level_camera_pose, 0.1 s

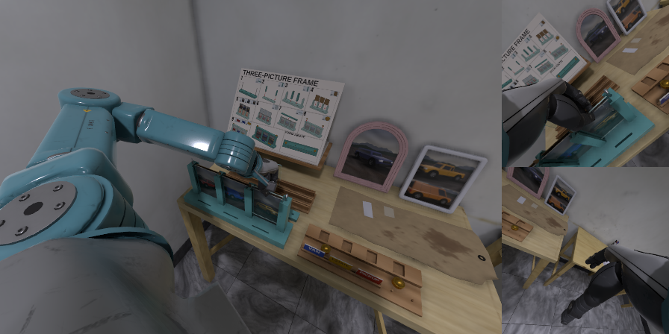R 468 322 -133, 0 100 0, 77 0 64, 96, tips 15 -12 123, 21 106 124, 4 106 125. L 45 425 407, 4 100 0, -54 2 -84, 0, tips 17 -42 123, 23 -54 124, 5 -54 122. Base. Head 51 39. Camera 605, 0 63 77, 100 0 0
R617581217500600500577500564096t500500500i500500500m500500500 L511606352504600500446502416000t500500500i500500500m500500500 B500500500 E500500

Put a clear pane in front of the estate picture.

L511608352504600500446502416000t501487495i498507497m500506497
